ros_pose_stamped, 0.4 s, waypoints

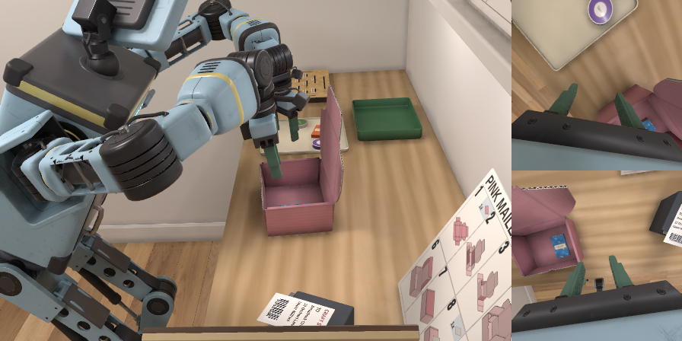R 504 -167 224, 17 1 -99, 8 -100 1, 44. L 509 218 118, 6 10 -99, 67 -74 -4, 68. Base. Camera 576 -1161 764, -10 87 -48, 99 7 -8
right_pose: {position: {x: 0.5039, y: -0.1670, z: 0.2240}, orientation: {x: -0.995, y: -0.040, z: -0.086, w: 0.000}}
right_gripper: {position: 0.0445}
left_pose: {position: {x: 0.5085, y: 0.2185, z: 0.1181}, orientation: {x: -0.932, y: -0.358, z: -0.045, w: 0.037}}
left_gripper: {position: 0.0683}
base: {forward: 0.0000, left: 0.0000, turn_left: 0.000}

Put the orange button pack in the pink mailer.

right_pose: {position: {x: 0.5039, y: -0.1669, z: 0.2240}, orientation: {x: -0.995, y: -0.040, z: -0.086, w: 0.000}}
left_pose: {position: {x: 0.5288, y: 0.3116, z: 0.1160}, orientation: {x: -0.879, y: -0.470, z: -0.061, w: 0.051}}
left_gripper: {position: 0.0706}
base: {forward: 0.0000, left: -0.0001, turn_left: 0.000}
